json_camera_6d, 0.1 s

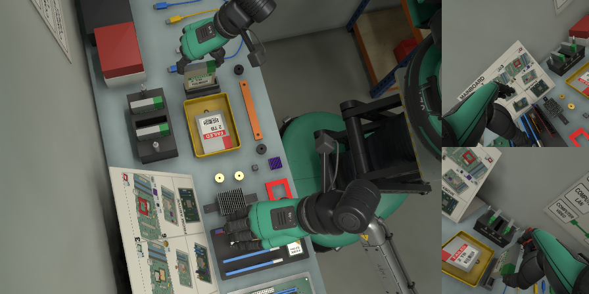R -46 -178 935, -5 26 96, -97 22 -11, 43, tips 15 8 125, 15 88 126, 7 44 65, -9 41 57, -21 40 52. L 76 131 777, -6 26 96, 99 -12 9, 96, tips 15 12 123, 21 -106 124, 4 -106 125, -12 -107 122, -28 -104 102. Base. Camera 1026, 6 -26 -96
{"right": {"position": [-0.046, -0.178, 0.935], "rotation": [0.236, 0.941, -0.242, -0.970, 0.215, -0.110], "gripper": 0.043, "thumb": [0.015, 0.008, 0.125], "index": [0.015, 0.088, 0.126], "middle": [0.007, 0.044, 0.065], "ring": [-0.009, 0.041, 0.057], "little": [-0.021, 0.040, 0.052]}, "left": {"position": [0.076, 0.131, 0.777], "rotation": [-0.136, -0.959, 0.247, 0.989, -0.117, 0.090], "gripper": 0.096, "thumb": [0.015, 0.012, 0.123], "index": [0.021, -0.106, 0.124], "middle": [0.004, -0.106, 0.125], "ring": [-0.012, -0.107, 0.122], "little": [-0.028, -0.104, 0.102]}, "base": [0.000, 0.000, 0.000]}

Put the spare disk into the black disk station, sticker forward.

{"right": {"position": [-0.061, -0.137, 0.905], "rotation": [0.237, 0.941, -0.240, -0.970, 0.216, -0.110], "gripper": 0.029, "thumb": [0.018, 0.047, 0.116], "index": [0.019, 0.047, 0.118], "middle": [0.007, 0.045, 0.063], "ring": [-0.010, 0.042, 0.056], "little": [-0.021, 0.041, 0.052]}, "left": {"position": [0.076, 0.132, 0.777], "rotation": [-0.136, -0.960, 0.246, 0.989, -0.117, 0.090], "gripper": 0.096, "thumb": [0.015, 0.012, 0.123], "index": [0.021, -0.106, 0.124], "middle": [0.004, -0.106, 0.125], "ring": [-0.012, -0.107, 0.122], "little": [-0.028, -0.104, 0.102]}, "base": [0.000, 0.000, 0.000]}
